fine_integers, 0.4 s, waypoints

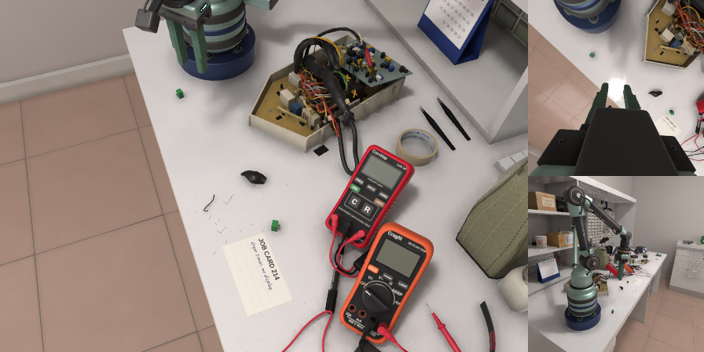R 210 79 169, -11 -4 -99, 7 100 -5, 28. Camera 722 445 683, -54 -25 -81, -41 91 0
21031,7939,16907,-1172,-30326,680,2800

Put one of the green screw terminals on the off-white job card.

16602,120,5254,-5514,-26659,1232,2500
